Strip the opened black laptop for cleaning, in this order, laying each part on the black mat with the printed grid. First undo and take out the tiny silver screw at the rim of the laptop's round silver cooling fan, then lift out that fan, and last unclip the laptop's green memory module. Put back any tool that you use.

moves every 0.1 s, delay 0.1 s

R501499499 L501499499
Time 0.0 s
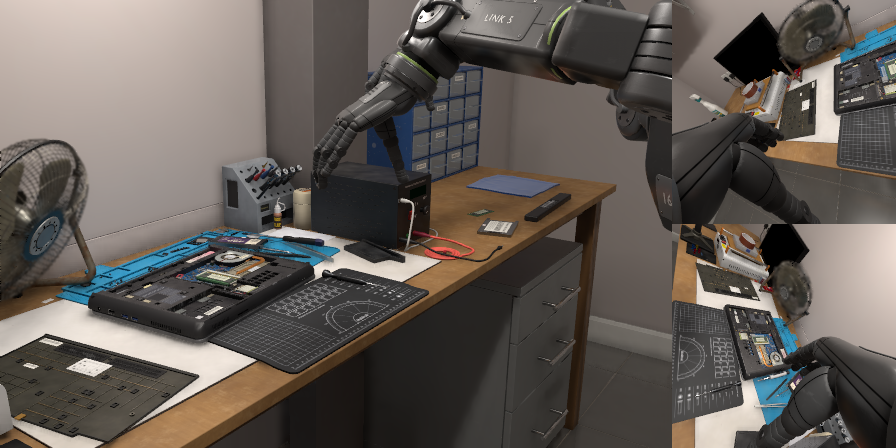C516 R531536550500600500401500485081t513490603i518589604m503590605r489590602l476588586e617491595 L512546461500600500599500515081t513510603i518411604m503410605r489410602l476412586e579509401

hold
Ri501500500r500491501l500498501
Rm501500500r500464495l502480506
Ri502500500m502500500r502446473l505455497
Rr502456456l506448473
Rl504466460
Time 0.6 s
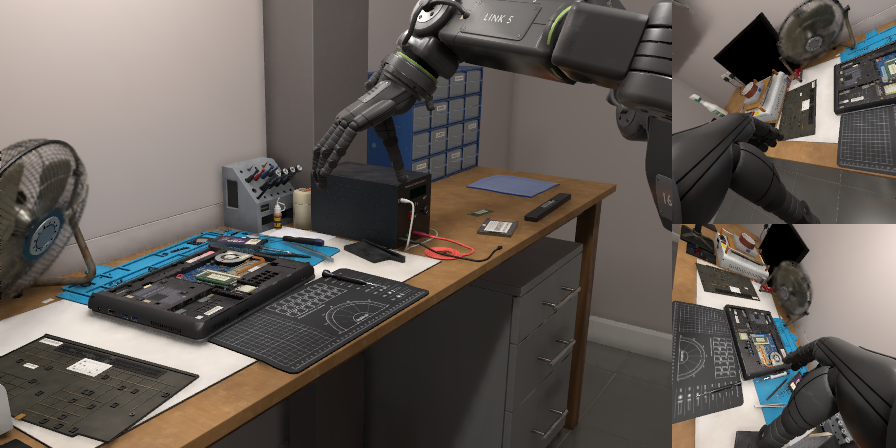C516 R530536550500600500401500485081t513490603i519589604m504590605r489554597l478567591e617491595 L512546461500600500599500515081t513510603i518411604m503410605r489410602l476412586e579509401

hold
Rl500500487
Rr500500498l501500498
R501499501r500500498l500500498
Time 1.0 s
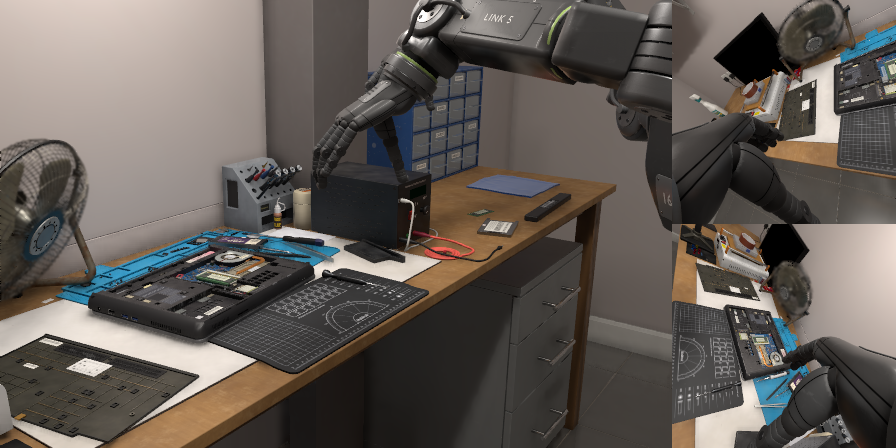C516 R530536550500600500401500485081t513489603i520589604m505590605r491533559l482532552e617491595 L512546461500600500599500515081t513510603i518411604m503410605r489410602l476412586e579509401

R499499506498502501500
R496498515495506502500r500500498
R492498527491511503500
R488501540486515503500e505530519
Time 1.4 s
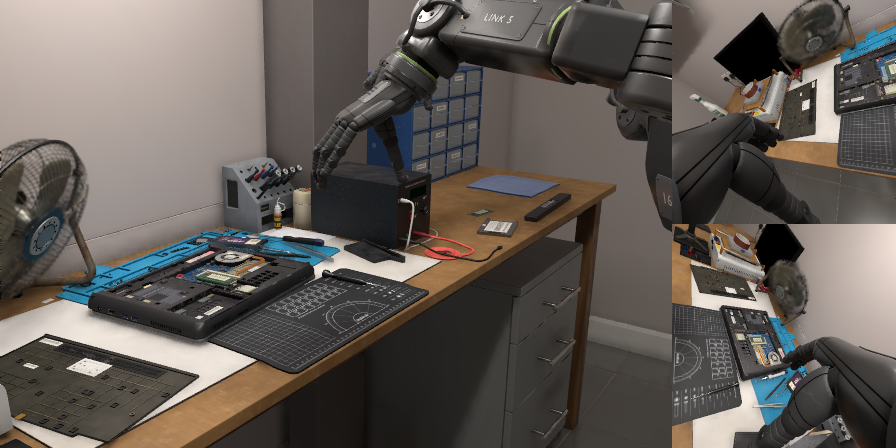C516 R529536553499600497401499489081t513489603i520589604m505590605r491533557l482532550e617493597 L512546461500600500599500515081t513510603i518411604m503410605r489410602l476412586e579509401

R485507551482519503500r500500499e505542523
R482517558478522502500e502553525
R479530560475524500500e497562523
R475545555473525497500e488571519
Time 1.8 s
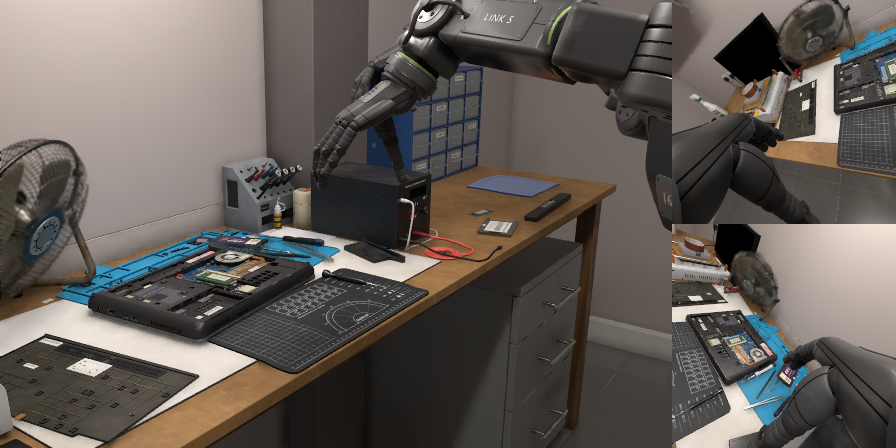C516 R523538569494597476401496511081t513489603i520589604m505590605r491533556l482532550e619505604 L512546461500600500599500515081t513510603i518411604m503410605r489410602l476412586e579509401

R470562543472524494500e477578513
R463576523472521491500e465583504
R455587497473517488500e452582491 L501500499
R449591468476512485500e438577477
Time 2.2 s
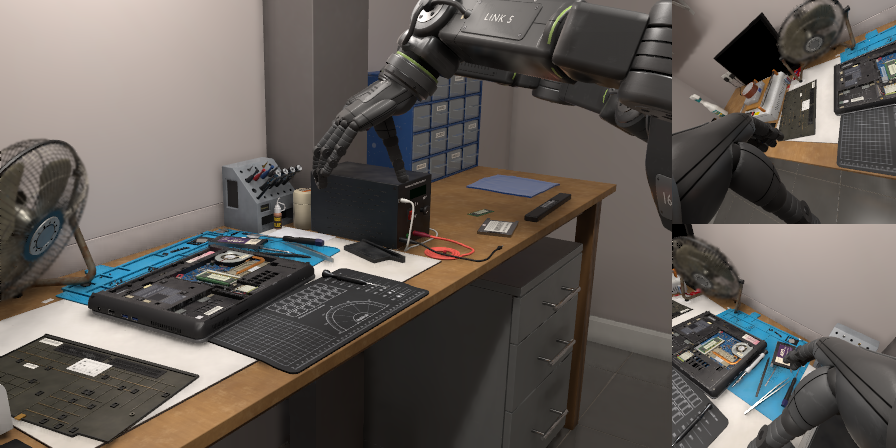C516 R512558582491584447407512535081t513489603i520589604m505590605r491533556l482532550e614530609 L512546461500600500599500515081t513510603i518411604m503410605r489410602l476412586e579509401

R443588437480507484500e427565463
R441577409487502483500e419550448
R443563388495498484500e415532436
R450548376504495485500e416514425
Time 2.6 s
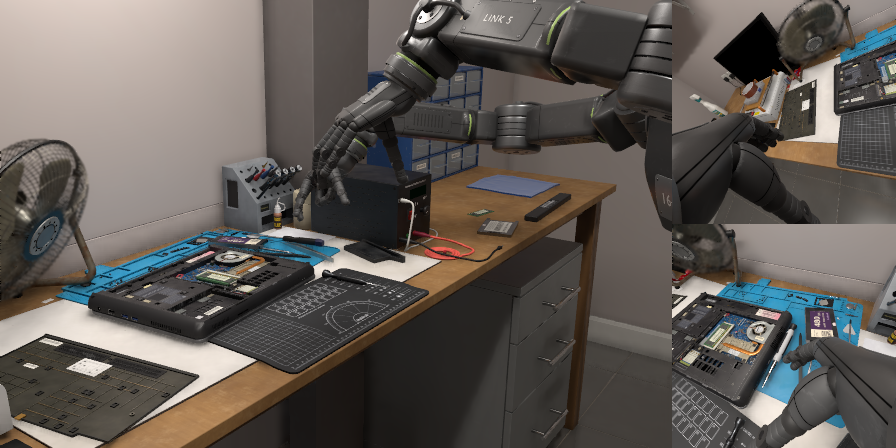C516 R494586562502571430415538536081t513489603i520589604m505590605r491533556l482532550e592553599 L512546461500600500599500515081t513510603i518411604m503410605r489410602l476412586e579509401

R459536375513493488500e421497417 L502499499
R468525385521492491500e431483413
R478522398527492494500e443476413
R499502501500500500500t500502501i500498501m500502502 L499501499
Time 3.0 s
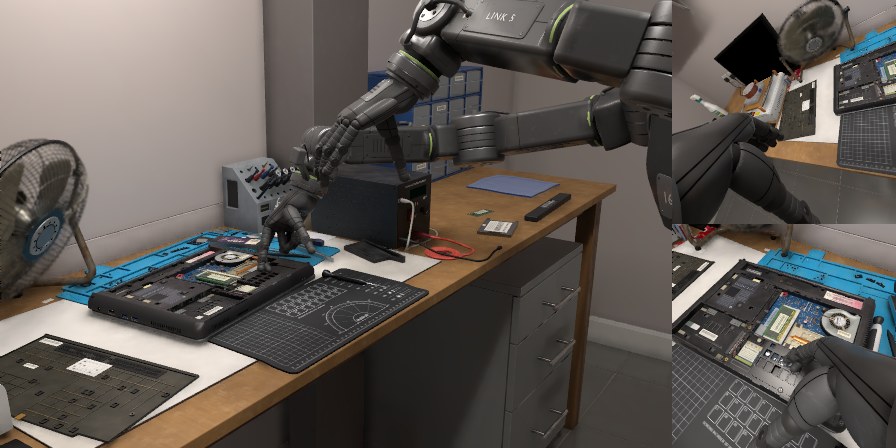C516 R484596530513577437418544536081t513489603i520589604m506585605r491533556l482532550e568554575 L512546461500600500599500515081t513510603i518411604m503410605r489410602l476412586e579509401

R498500497m499503501 L500500501
R499500497m499505501 L500500500
Rm500507500
Rm501508500 L501499499
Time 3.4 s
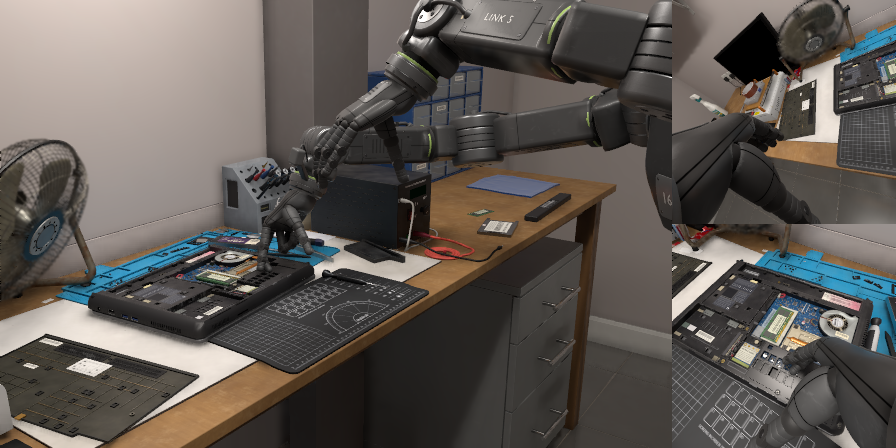C516 R483596530513577437418544536081t513492604i520587605m504582605r491533556l482532550e568555575 L512546461500600500599500515081t513510603i518411604m503410605r489410602l476412586e579509401

R501501497t500504501i500499500m502502500 L501499499
R499493495501500500500t500509501i500493500m502494500 L502500493501502506500e505498489
R498483491504499500500t500514500i500489500m502489500 L505502486502504512500e512499475
R495481485508499501500t500511500i500489500m501492500 L508503480502507518500e517502464
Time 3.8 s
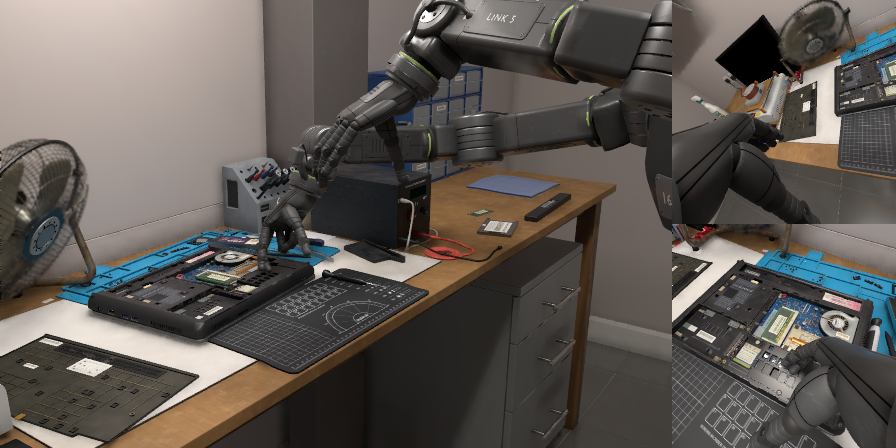C516 R482595529513577438418544536071t513498605i520582606m505581606r491533556l482532550e568554575 L512546460497600500599503514081t513510603i518411604m503410605r489410602l476412586e579509401

R494485480512499503500t500509500i500489500m500504500 L511503478503508520500
R492493476515499503500t500511500i500488500 L511504478503508521500
R490497475516499504500t500512500i500489500 L510504478503508521500
R490499474516500503500t500510500i500490500 L509505478503508521500
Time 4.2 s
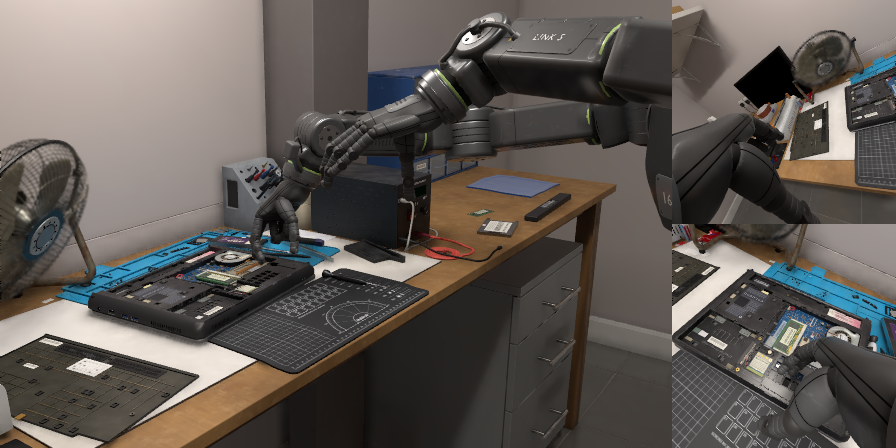C516 R480591523512585449416536541051t513511605i520567605m505581606r491533556l482532550e564551571 L514547453474597504596526506081t513510603i518411604m503410605r489410602l476412586e585511388

R490499474516500504500t500506499i500497500m500493500r500501499l501500499 L510505478503508521500
R490499474517500504500t500499500i500499500m500499500l501500500 L510505478503508521500
R490499474517499504500t500501500i500498500m500495500 L510504478503508521500
R490500474517499504500m500492500e485488461 L509505478503508521500e527527470
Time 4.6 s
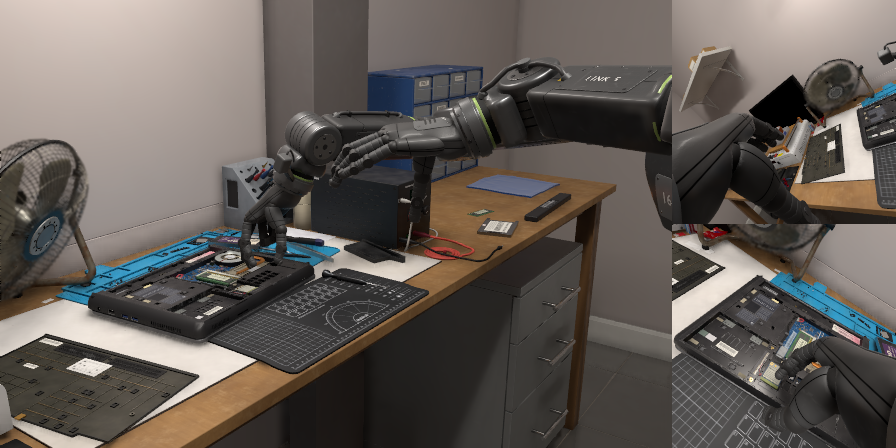C516 R476591515509593466415525546040t513517605i520562605m505578606r491534555l482532550e559549561 L516548446452587510588548498081t513510603i518411604m503410605r489410602l476412586e593518376

R490500474517499504500m500488500e487485460 L509505478503508521500
R489499475517500504500m500488500e489486456 L509506479503508521500
R489499475516500504500m500488500 L509506479503508521500
R490505476515500504500t501518495i499491498m500493498r500500499l500501499 L508506479503508521500
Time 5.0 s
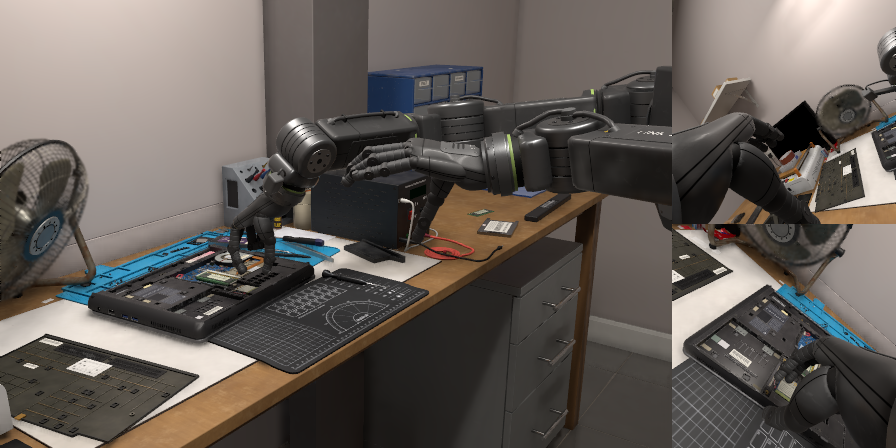C516 R472592507505599484414512549031t513519605i520559605m505566606r491534555l482532550e555545548 L518549439434573517573568493081t513510603i518411604m503410605r489410602l476412586e603527366

R492512478514500504500t500501500i501500500m500499500r500500501l500501500 L508506478503508521500
R496517485510500503500i500502500m500498500 L507506478503508521500
R499518492t499491502r500500501l500500501 L507506478503508521500
R500513498i500502500 L507506479503508521500
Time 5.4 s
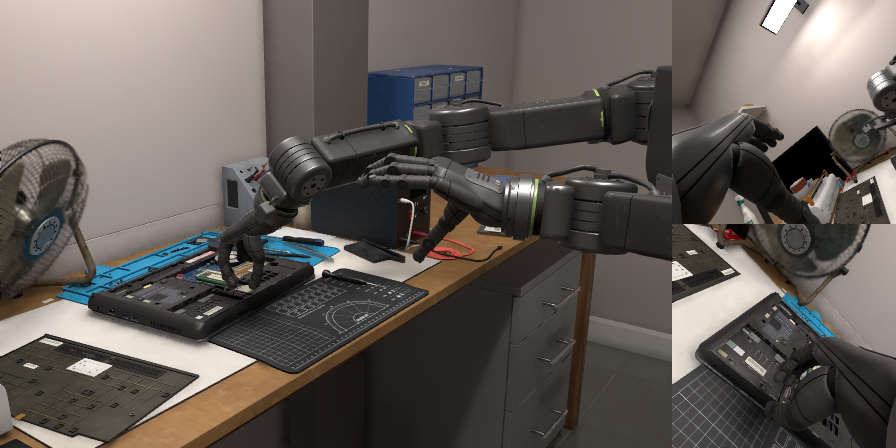C516 R469596501501600499413502550025t513522604i520558605m505561605r492534556l482533550e553545533 L520551432420554526553584489081t513510603i518411604m503410605r489410602l476412586e613538360

R501507500 L507507479502508521500
L506506485502506516500
hold
hold
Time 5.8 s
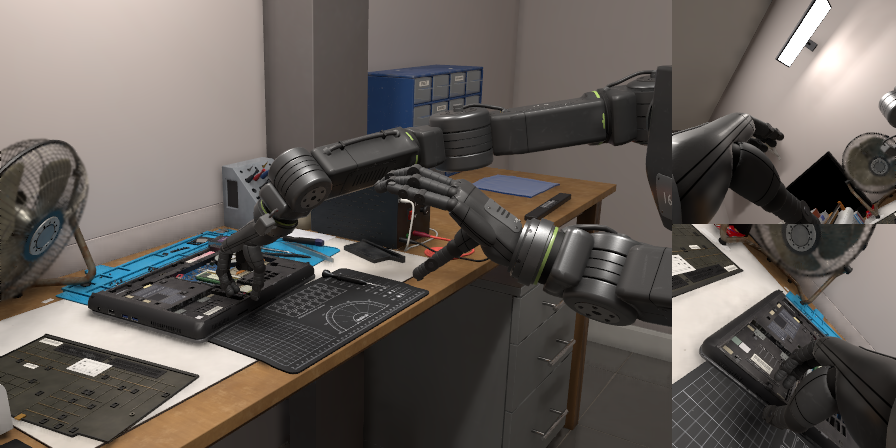C516 R469598500501600499413501550027t512519605i520559605m505559605r492534556l482533550e554546531 L522552426413535534533594488081t513510603i518411604m503410605r489410602l476412586e622547357

L500500500
hold
hold
hold
hold
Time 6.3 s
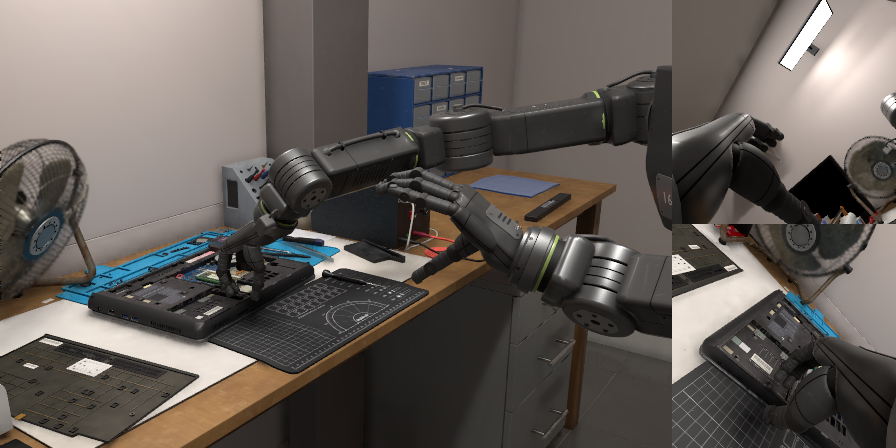C516 R469598501501600499413501550027t512519605i520559605m505559605r492534556l482533550e554546531 L522552426413534534532594488081t513510603i518411604m503410605r489410602l476412586e622547357

R502499502 L502499502
R503499502 L502498502
hold
hold
hold
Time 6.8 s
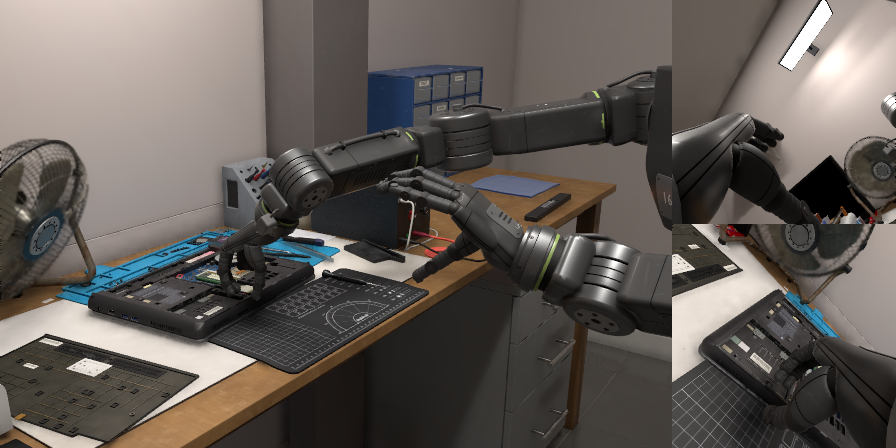C516 R470598501501600499413501550027t512519605i520559605m505559605r492534556l482533550e554546532 L523552426413534534532594488081t513510603i518411604m503410605r489410602l476412586e622547357

R502503500
R502507499
R502510499
R502510500
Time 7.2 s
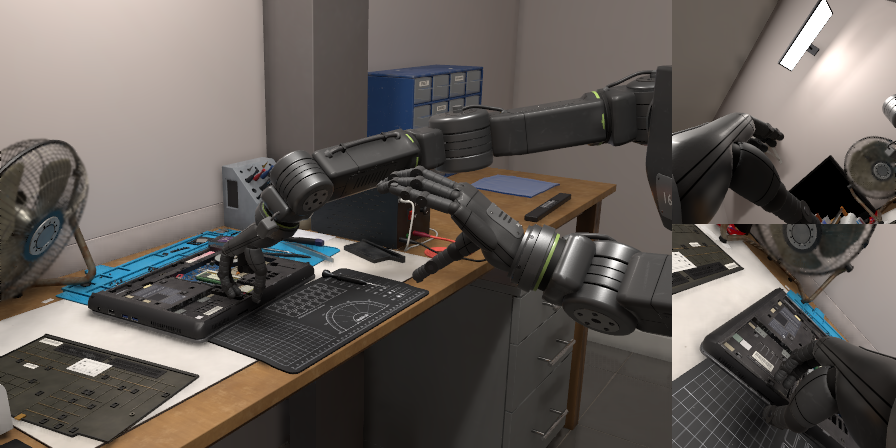C516 R470600501501600499413501550027t512519605i520559605m505559605r492534556l482533550e554547532 L523552426413534534532594488081t513510603i518411604m503410605r489410602l476412586e622547357

R501508501
R501506501
hold
hold
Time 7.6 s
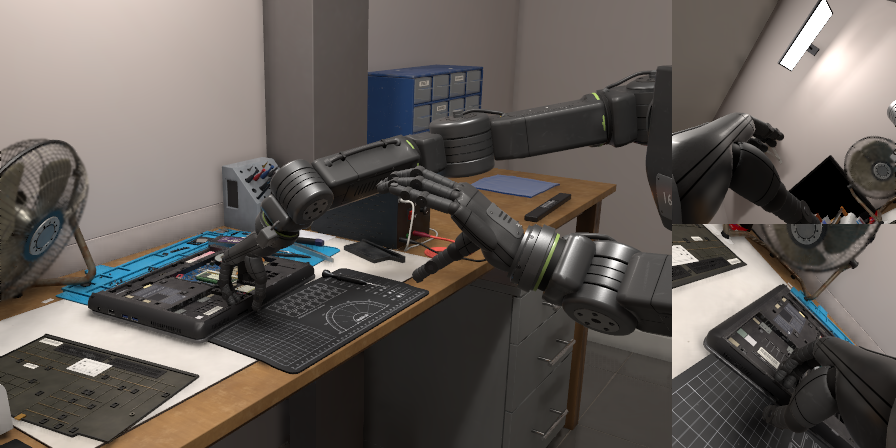C516 R470603500501600499413501550027t512519605i520559605m505559605r492534556l482533550e554548531 L523552426413534534532594488081t513510603i518411604m503410605r489410602l476412586e622547357

R502500501
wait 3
Rt500506500i500496500m500495500
hold
Rt500506500i500496500m500495500
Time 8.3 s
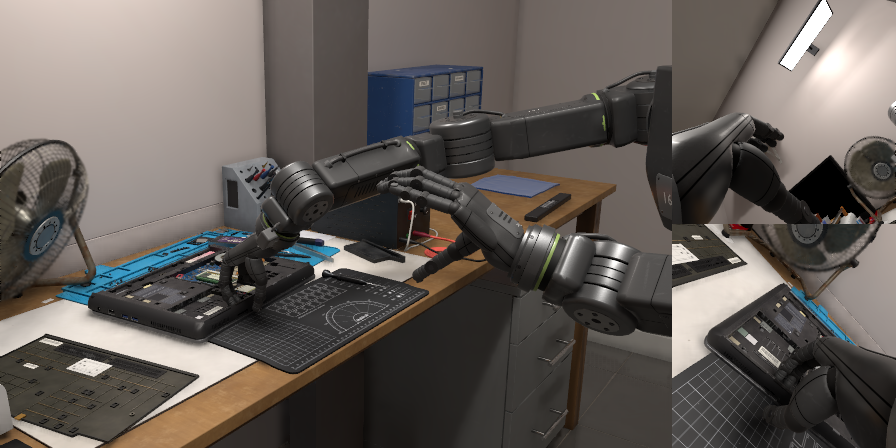C516 R470603500501600499413501550026t512520605i520559605m505558605r492534556l482533550e554549531 L523552426413534534532594488081t513510603i518411604m503410605r489410602l476412586e622547357

Rt500506500m500500499
Rt500505500i500501500
Rt500505500i500501500
Rt500505500
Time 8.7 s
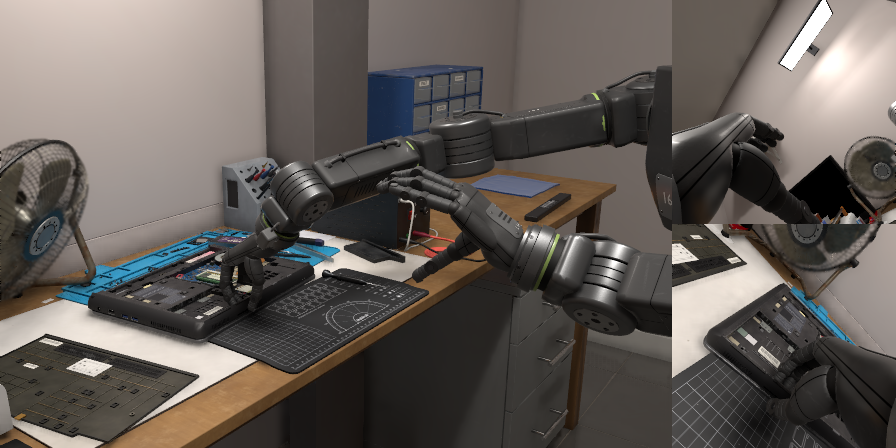C516 R470603500501600499413501550016t513528605i520556605m505557605r492534556l482533550e554549531 L522552426413534534532594488081t513510603i518411604m503410605r489410602l476412586e622547357

Rt500505500m500500501
Rt500505500
Rt500503499i500499500m499500500
Rt500506497i499496499m500497499r500500499l500500499
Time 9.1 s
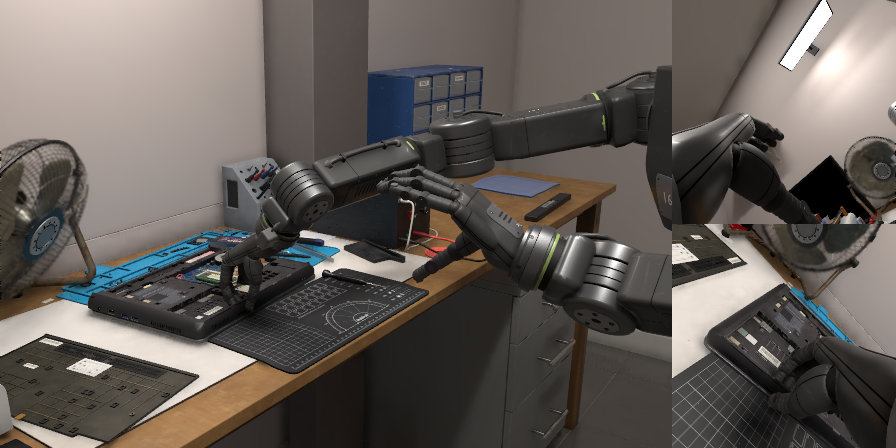C516 R470603500501600499413501550011t513534605i520557605m505557606r492534556l482533550e554549531 L523552426413534534532594488081t513510603i518411604m503410605r489410602l476412586e622547357

Rt501512494i499493498m500494497r500500497l500500498
Rt502517492i499490497m500491496
Rl501500498
Rt501509496r500500498l501501498
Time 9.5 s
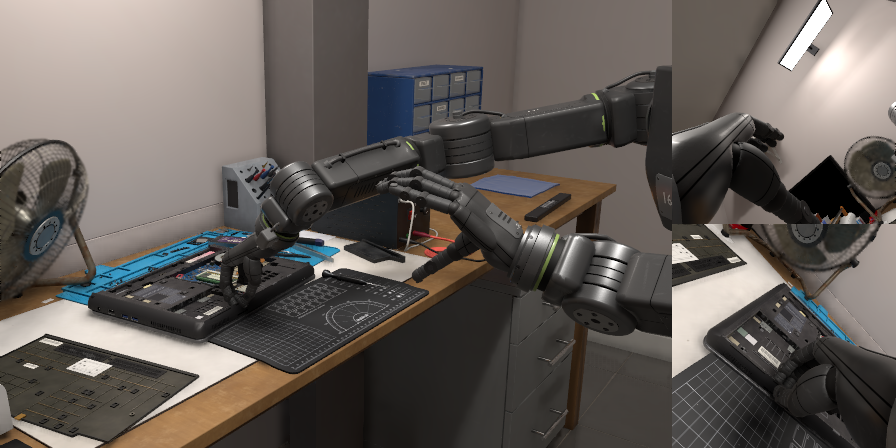C516 R470603501501600499413501550000t513543601i520555605m505555604r492534554l482533549e554549531 L522552426413534534532594488081t513510603i518411604m503410605r489410602l476412586e622547357

Rt501508496i499491497m499493497r500500498
Rm499492497r500500498l500500498
Rr500500498l500500498
Rr500500498
Rr500500498l500500498
Rr500501498
Rr500501498l500501498
R503499499
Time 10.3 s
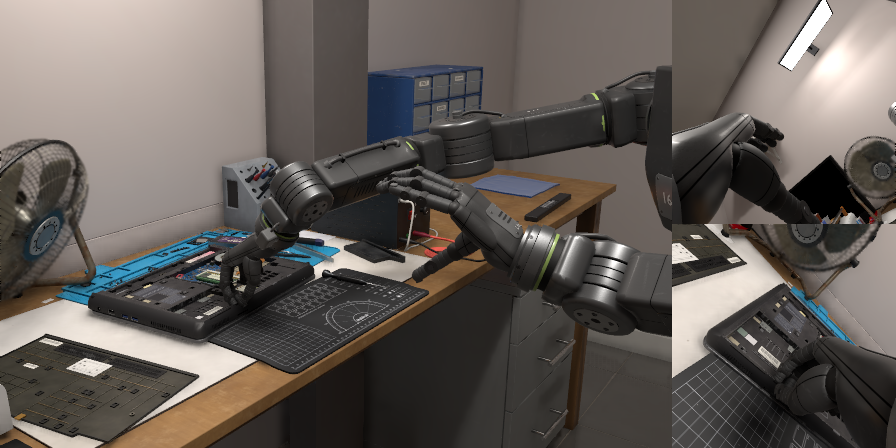C516 R470603501501600499413501550000t513544601i520554605m505555604r492535548l482534544e554549531 L522552426413534534532594488081t513510603i518411604m503410605r489410602l476412586e622547357

R504499496
R507499492r500501499
R510499486500501500500m500492497
R514499479500503500500t501506497i498489497
R519499474500504500500
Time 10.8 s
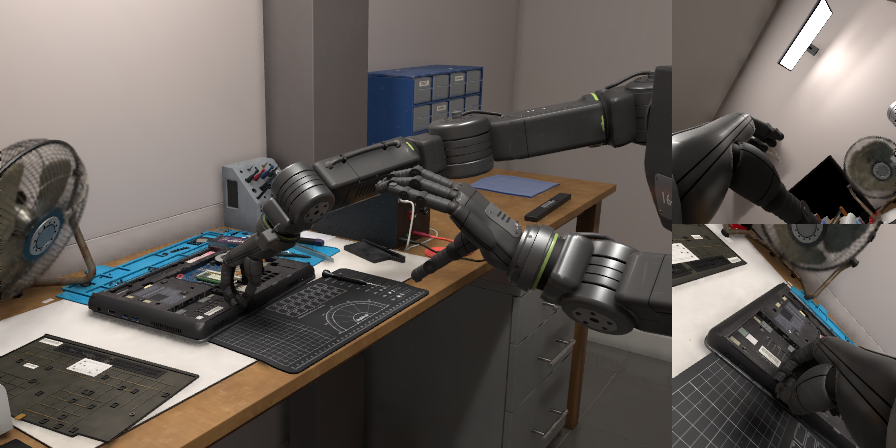C516 R470603500501600500414501550000t513545600i520556605m505556604r492535547l482535543e554549531 L522552427413534534532594488081t513510603i518411604m503410605r489410602l476412586e622547357

R523499470500504500500m500490496e500495491
R528499469500504500500t502504498m500489496e498490493 L501500499
R531499469499504499500e498487494
R534499469e499485496 L501499500
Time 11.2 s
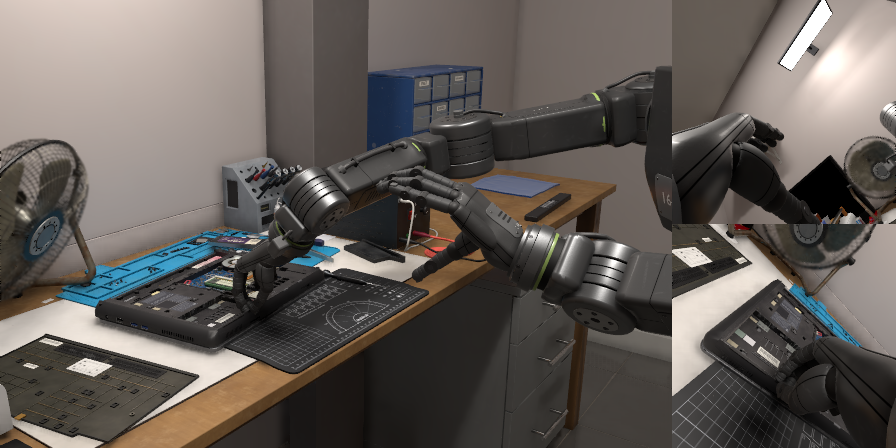C516 R476603492500600500416500555000t513546600i519555605m505557605r492536547l482535543e554548529 L522552426413534534532594488081t513510603i518411604m503410605r489410602l476412586e622547357

R535499470e498483494
R535499471500500499500t501504498e499481493
R535499473e499480491
R533499475e500480490
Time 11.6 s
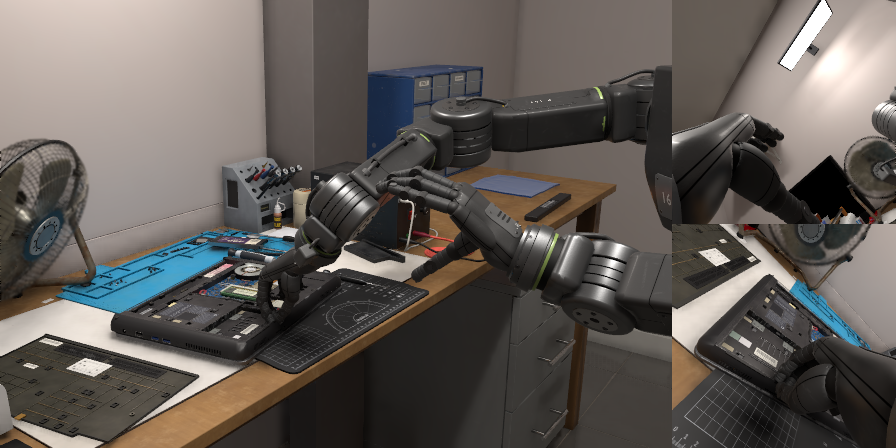C516 R486603483500600499418500557000t513546600i519555605m505557605r492536547l482535543e553542528 L522552426413534534532594488081t513510603i518411604m503410605r489410602l476412586e622547357

R530499477m500488495e501482490
R526499480e500487489
R522499484e501490489
R516499489t502503499
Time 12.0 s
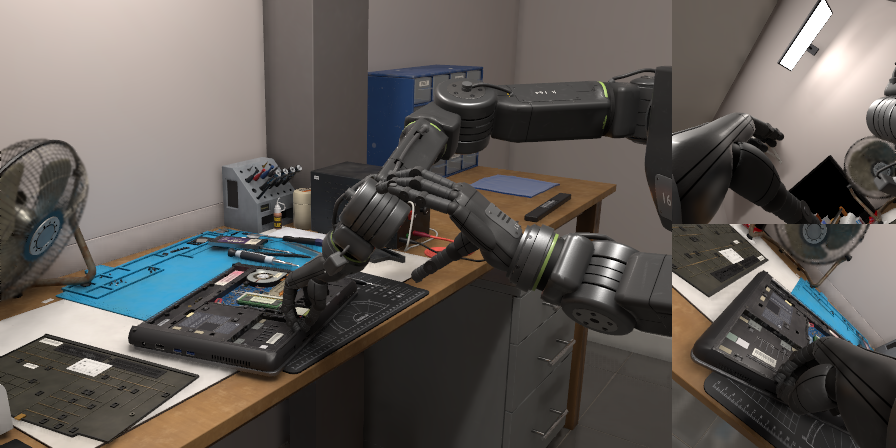C516 R495603477500600500418500557000t513546600i519554605m506557605r492536547l482535543e553536526 L522552426413534534532594488081t513510603i518411604m503410605r489410602l476412586e622547357

Ri499491497
hold
hold
hold
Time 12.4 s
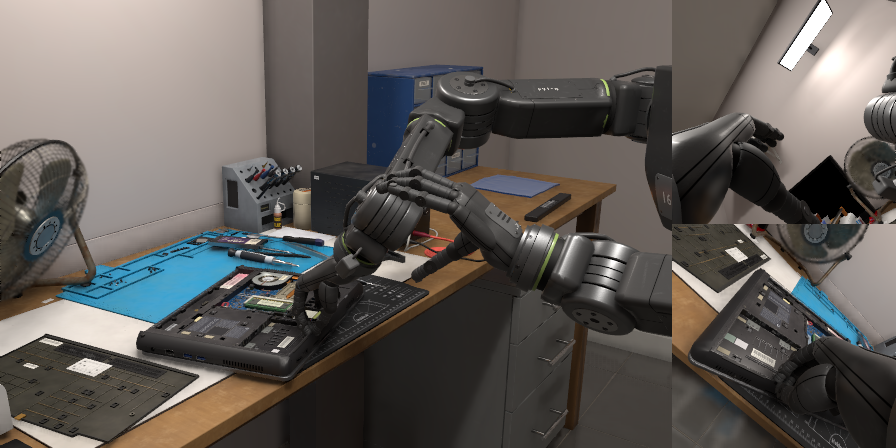C516 R498603475501600500418501557000t513545600i520554605m506557605r492536547l482535543e553534525 L522552426413534534532594488081t513510603i518411604m503410605r489410602l476412586e622547357

R503499498t501502499i499495499m499493498
R501497500t499500500i499500500m500499500e501495498
R495487507499498500500t500499500i500501500m500501500
R487478517500497500500t500498500i500501500m500501500
R477479530500496500500t500497500i500502500m500502500
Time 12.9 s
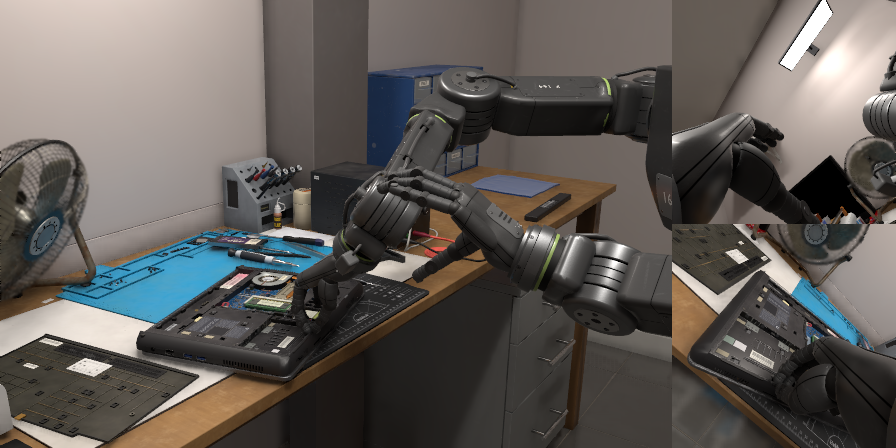C516 R498601475501600499417501556000t513545600i519555605m506558605r492536547l482535543e553532525 L523552426412534534532594488081t513510603i518411604m503410605r489410602l476412586e622547357

R471486539500495500500t500481503i500508500m500507500r500500501l500500501
R467494545500494500500t500477504i500510500m500508500r500498505l500498505
R465497547500493500500t500479503i501507500m499505500r500499504l500499503e501501524 L501499501
R465498548500493501500t500487502i500501500m499501500
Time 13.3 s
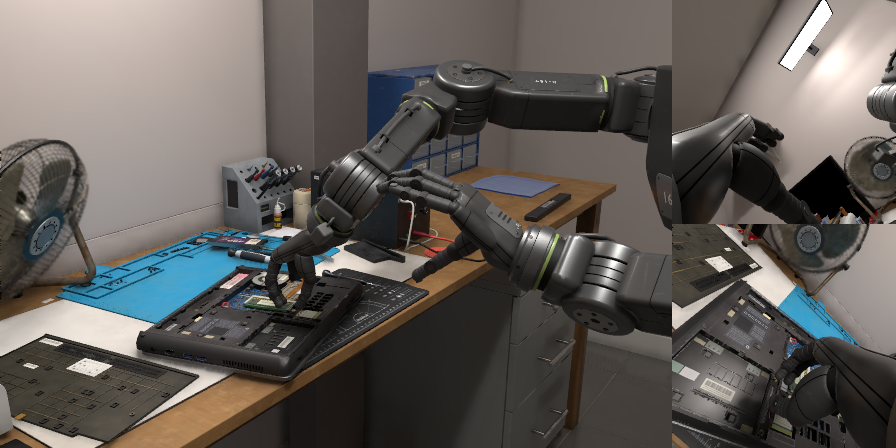C516 R488597488501600500414501551025t513527603i519563605m506565605r492534550l482534546e553530532 L522552426413534535532594488081t513510603i518411604m503410605r489410602l476412586e622547357

R464498549500493501500t500493501i500498500m499497500r500500502l501499502
R464499549499493501500l501499503
R465500549499493501500t500498500m500497500
R466504548500493501500r500500502
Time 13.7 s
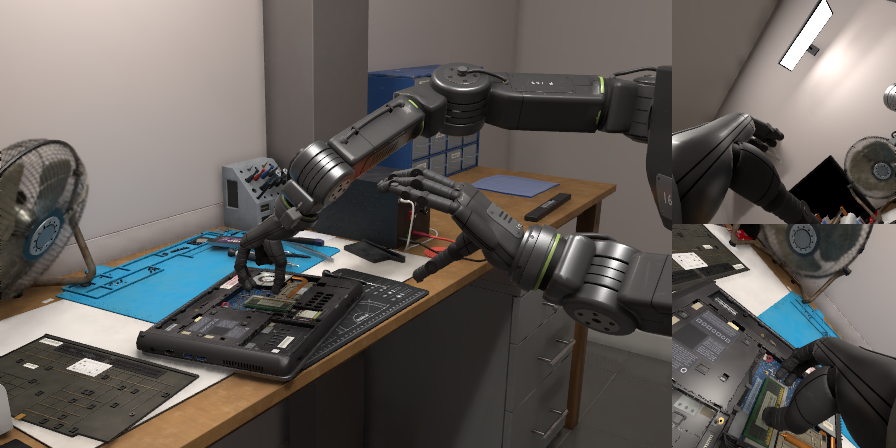C516 R475596503502600499410502544033t513518605i520562605m505563605r492534553l482533548e553532539 L523552426413534534532594488081t513510603i518411604m503410605r489410602l476412586e622547357

R469508543500493501500l500500501
R478512531r500500502
R489514516
R497512506
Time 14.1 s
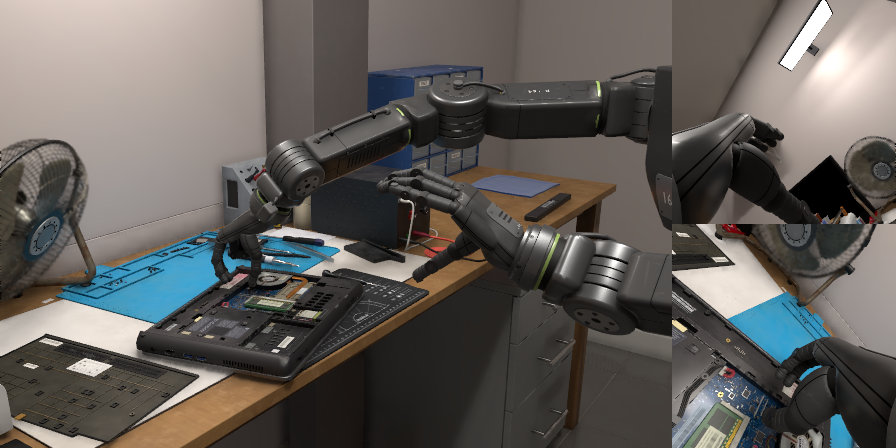C516 R465599516502600499407502537033t513517605i520562605m505562605r492534555l482533550e553537541 L523552426413534534532594488081t513510603i518411604m503410605r489410602l476412586e622547357

R501510501
R501506500
hold
hold
